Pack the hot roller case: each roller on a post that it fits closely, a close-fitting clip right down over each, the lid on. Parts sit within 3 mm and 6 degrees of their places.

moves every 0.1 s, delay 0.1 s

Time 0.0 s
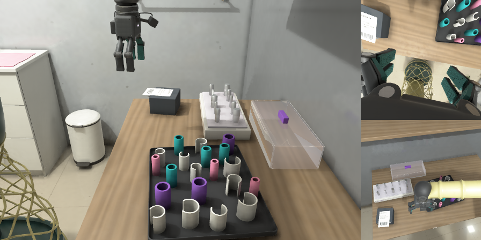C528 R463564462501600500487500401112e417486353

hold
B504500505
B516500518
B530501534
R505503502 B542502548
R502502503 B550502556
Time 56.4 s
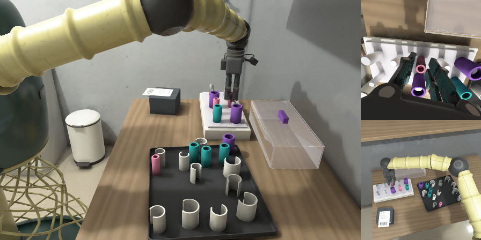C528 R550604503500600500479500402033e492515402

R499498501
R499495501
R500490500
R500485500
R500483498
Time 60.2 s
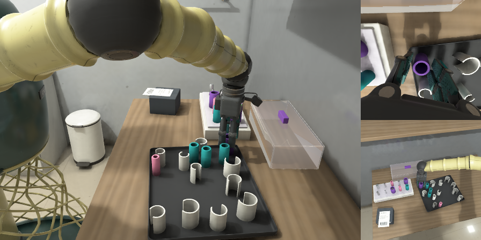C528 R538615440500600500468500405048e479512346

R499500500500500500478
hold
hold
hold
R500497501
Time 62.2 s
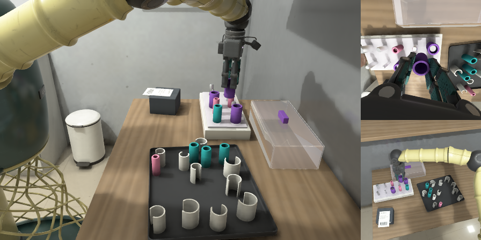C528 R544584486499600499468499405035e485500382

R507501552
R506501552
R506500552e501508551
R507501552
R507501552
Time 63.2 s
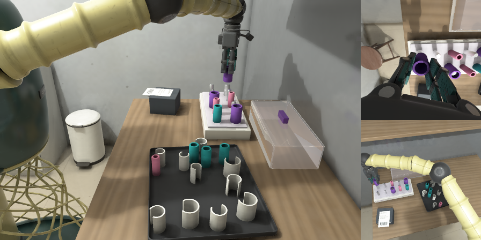C528 R550588533500600500468499405035e487514432

R500503500
hold
hold
hold
R500500500
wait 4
R500500499
hold
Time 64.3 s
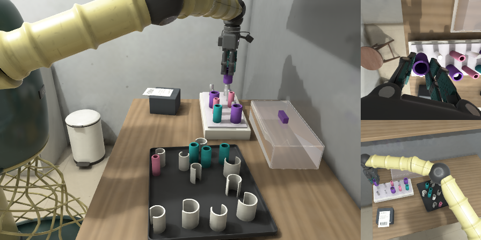C528 R551589533500600500468500405035e487515433

hold
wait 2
R498501501
R498502501
R498504501
R499505501
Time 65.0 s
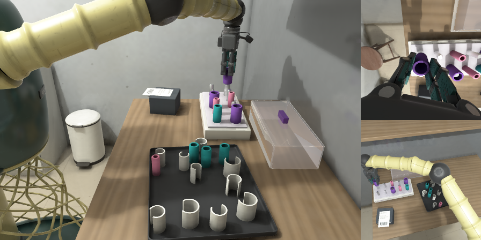C528 R550590533500600500468500405035e487515433

R500505500
R500505500
R499505500
hold
hold
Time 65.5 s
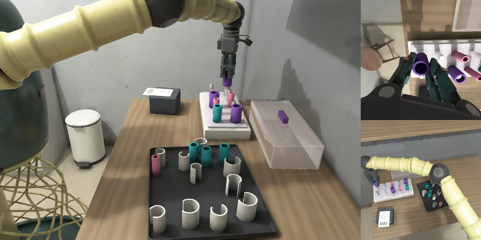C528 R550593534500600500468500405035e488516433

hold
R500507500
R500515500
R500520500
R500519500
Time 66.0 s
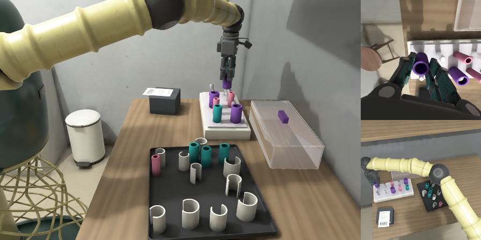C528 R550596534500600500468500405035e488518433

R499516500e501505502
R499512500
hold
R499502500500500500515
R499501500500500500510
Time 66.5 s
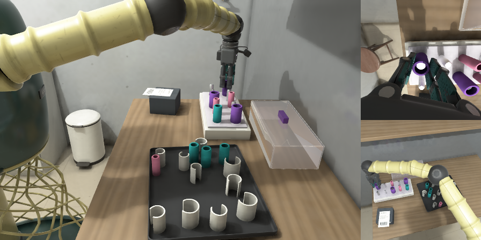C528 R550603534500600500468500405035e489521433

R499500500
hold
hold
R500495500
R500490500
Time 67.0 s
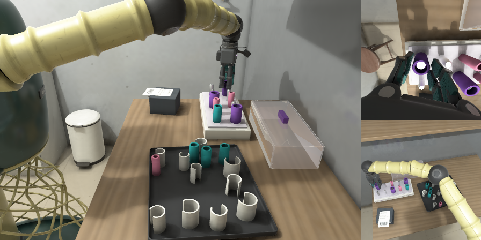C528 R550604534500600500468500405045e489521433

R500485500
R499483498
R497482487500501500500
R496482473500503500503
R494487460500506500500
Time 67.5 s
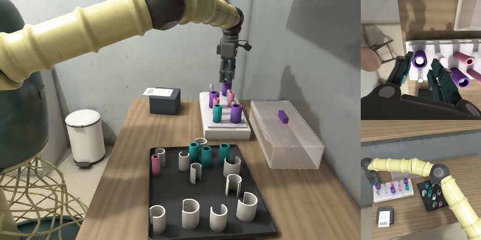C528 R549596532500600500467500405045e488517430

R493495452500508501500e501479454
R492499450500509501495
R492499450499510501500
R492499450499510501500
R493499450500509501500
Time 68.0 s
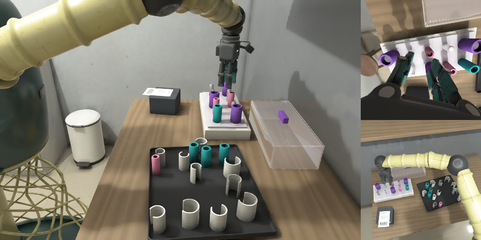C528 R546593510501600500456501410043e488506406

R492500449500509501500
R492500449499510501500e490487457
R492500450499510501500e488487458
R492499451500510500500
R492499450500509500500
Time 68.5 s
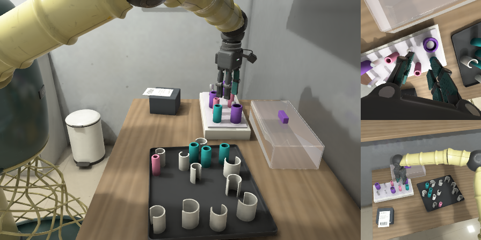C528 R541593480500600500439500421043e484499381

R492499450499509501500
R492500450499510501500
R493500451499510501500
R492500451500509501500
R492501451500509500500e481496462
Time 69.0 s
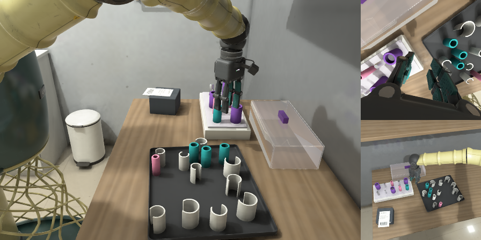C528 R537593452500600500425500434043e476496357

R493507453499510500500
R493514458499509501500
R495524470499508501500
R498528482499507500500
R499522493
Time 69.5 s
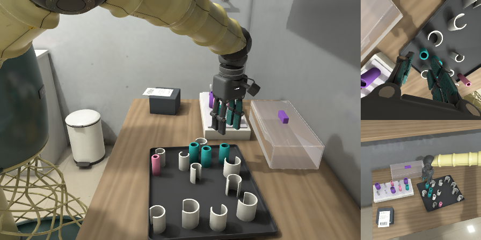C528 R533599429500600500415500447043e468497339

R499514499500501500500
R499507500
hold
R500500501
hold
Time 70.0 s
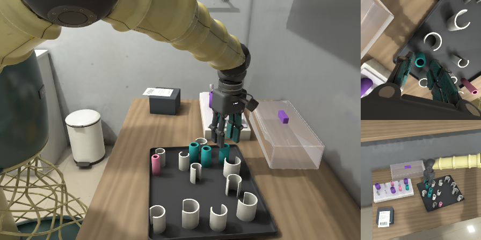C528 R533606427500600500413500450043e469500338

hold
hold
R500510501
R500520502
R501521501
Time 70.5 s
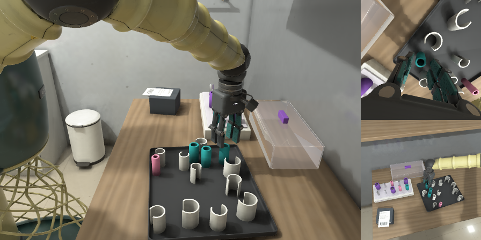C528 R533608427500600500413500450043e469501339

R500516500
R499508500
hold
hold
hold
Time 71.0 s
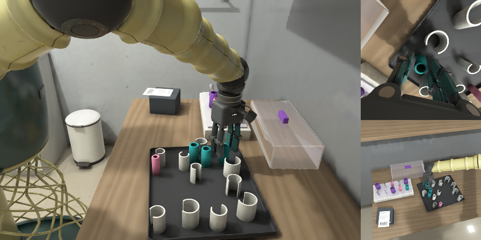C528 R533615427500600500413500450043e472503340

R500500500500500500474
hold
hold
hold
R500497501
R500487501
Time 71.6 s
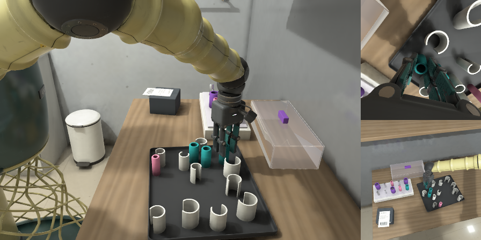C528 R533615427500600500413500450026e472504340

R500475501
R500461501
R500451504500499500500
R503449513500498500500
R506455523499497500500
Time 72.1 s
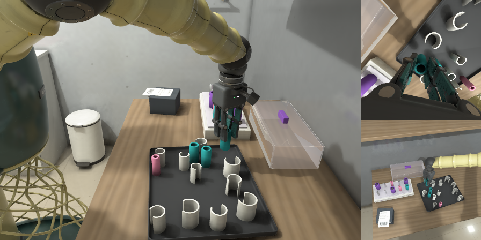C528 R534599428500600501414501449026e467498338

R511468536499497501500
R513481547500498501500
R514492551500498500500e518495546
R514498552500497499500e518498548
R514500552500497499500e518502547
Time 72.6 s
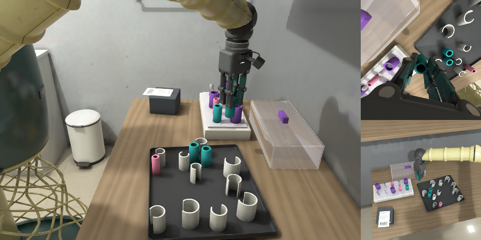C528 R539584448499600500416499446026e473492355

R514500553501498499500
R514500553501498499500
R514502551500498499500
R512505545500498499500
R510509537501498499500
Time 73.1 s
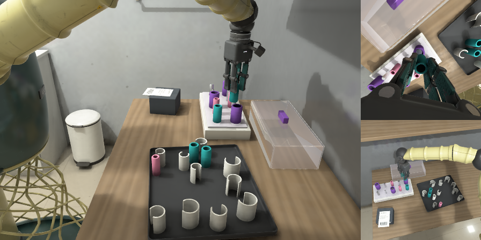C528 R546584474499600500419499442026e482495381

R506510522
R503510510
R501507503
R500503500500500500500
R500501499
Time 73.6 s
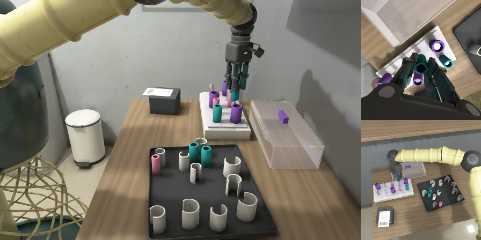C528 R550588488500600500420500440026e485499392

hold
hold
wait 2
R499500501
R498501503
R498503503
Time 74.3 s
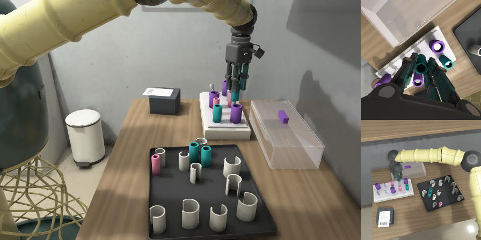C528 R550589488500600500420500440026e485500391

R499504502
R500505500
R500505500
R500505500
R500503500
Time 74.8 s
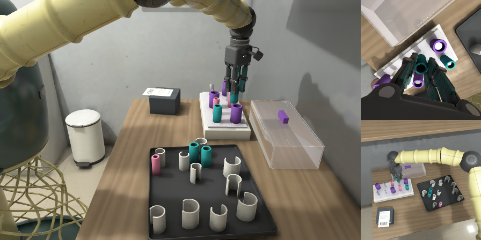C528 R550591488500600500420500440026e486501392

hold
R499501501
Re499498502
hold
hold
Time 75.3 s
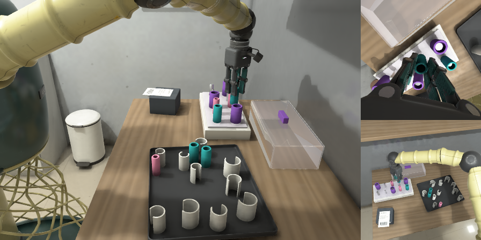C528 R550593488500600500420500440026e486501392

R499506500
R500514500
R500520500
R500521500
R500517500
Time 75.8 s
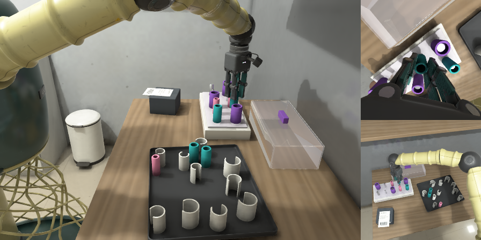C528 R550598488500600500420500440026e487503393

R499511500
R499505500
R499502500500500500515
R500500500500500500510
hold
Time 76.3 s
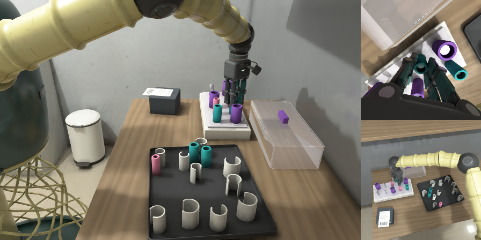C528 R550603488500600500420500440027e488506393

hold
R499499500
R499495501
R500491501
R500486500
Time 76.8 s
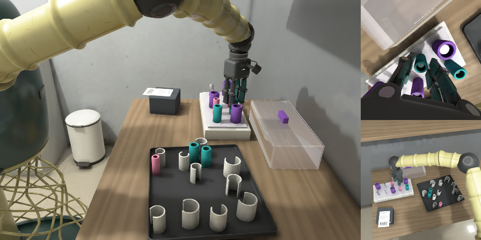C528 R550602488500600500420500440037e488505393

R498484498
R490481489500501500500
R481481479500502500500
R473487469500505500500e485477467
R468495463500508501500e483478463
